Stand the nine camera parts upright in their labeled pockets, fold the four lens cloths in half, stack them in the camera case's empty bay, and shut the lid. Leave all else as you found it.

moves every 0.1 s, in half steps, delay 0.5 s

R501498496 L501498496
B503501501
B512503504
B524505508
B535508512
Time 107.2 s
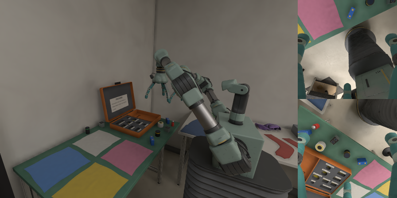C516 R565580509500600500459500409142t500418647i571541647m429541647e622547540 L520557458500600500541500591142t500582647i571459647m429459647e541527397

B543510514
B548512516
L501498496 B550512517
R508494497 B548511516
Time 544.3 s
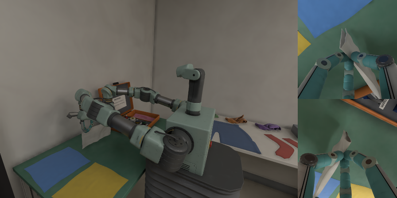C516 R429617491499600499583500444003t500483643i506496647m496496647e501562494 L402617453500600499417500556002t500516644i505500647m495501646e448559398

R526474428499532501500 L495476465499532501500
R526476428499532501500i476493485 L495474465499532501500
R524476427497530503500 L496476466499532501500
R523476426497530503500t500506497i475494485 L496476466499532501500
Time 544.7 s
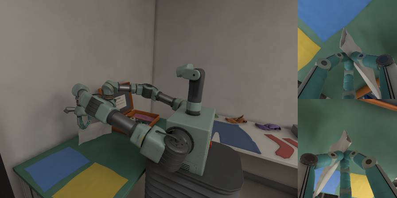C516 R433609482498600498573500432003t500483643i506496647m496496647e503557496 L401608448498600498427500568002t500516644i505500647m495501646e448554394

R520476426499532501500t500498504i494505500m504504500 L496478469497530503500
R520476429499532501500i498507500m501506500 L498478470497530503500
R517478431499528501500t500500503 L499480475499528501500
R516482439499524501500t500504500 L501480476500526503500
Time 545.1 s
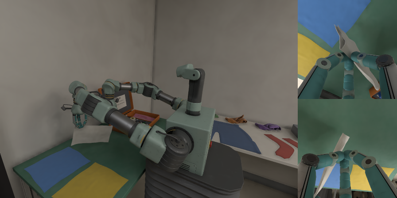C516 R437604470497600498559500420003t500485643i506495647m496496647e504554496 L399604442497600498441500581002t500516644i505500647m495501646e446550389

R513486454499518501500t500506499m503501498 L504486481500518503500
R509490473t500506499 L504490490
Rt500505500 L504494496500504500500
Rt500504500
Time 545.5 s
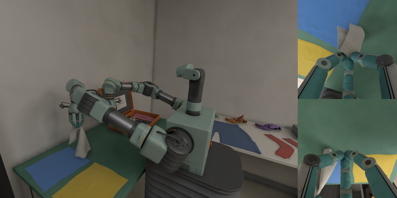C516 R440601458495600498544500410003t500483646i506499648m494499649e503553494 L397601437495600497456500590002t500516644i505500647m495501646e446547384

Rt500505500
Rt500505500
Rt500504498i493496496m508496496
hold
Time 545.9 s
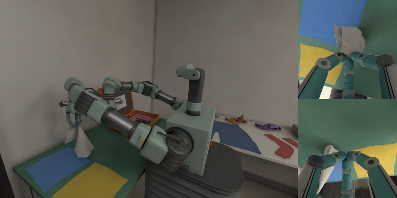C516 R441598449494600498533500406001t500489646i506502648m493502648e502552491 L396598434493600498467500595002t500516644i505500647m495501646e445545380

Rt500504498
Rt500504498i493496496
hold
hold
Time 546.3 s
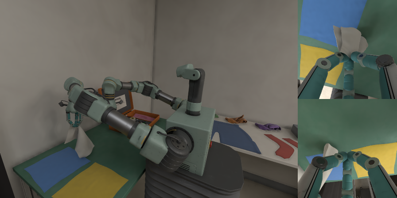C516 R441598449494600498533500405000t500492647i506504648m493504648e502552490 L396598434494600498468500595002t500516644i505500647m495501646e445545380

hold
Rm507496496
hold
Rm506496496
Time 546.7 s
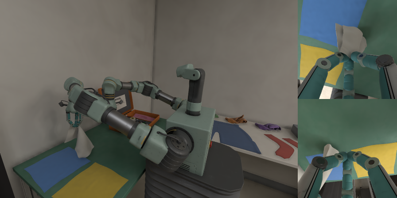C516 R442598449494600498533500405000t500492647i506503648m494503648e502552490 L396598434494600498468500595002t500516644i505500647m495501646e445545380

Ri494496496
hold
hold
hold
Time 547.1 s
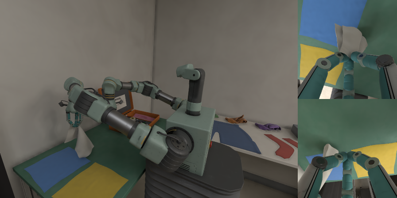C516 R441598449494600498533500405000t500492647i506503648m494503648e502552491 L396598434494600498468500595002t500516644i505500647m495501646e445545380

hold
hold
hold
hold
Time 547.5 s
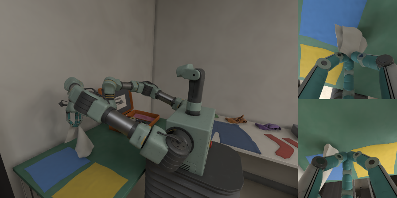C516 R442598449494600498533500405000t500492647i506503648m494503648e502552491 L396598434494600498468500595002t500516644i505500647m495501646e445545380

Rt500495499i505502500m495503500
Ri504502500
Rt500495499i503502499m497502499
Rt500493500i500501499m500500499
Rt500491501
Rt500490502i499500500m501500500
Rt500489502
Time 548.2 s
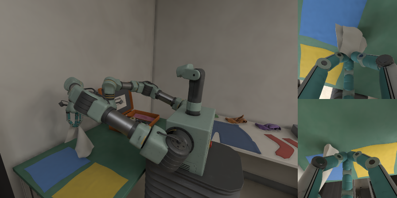C516 R442598449494600498533500405000t500491647i507503647m493504648e502552491 L396598434494600498468500595002t500516644i505500647m495501646e445545380

Rt500490501
Rt500490501
Rt500490500
Rt500490500
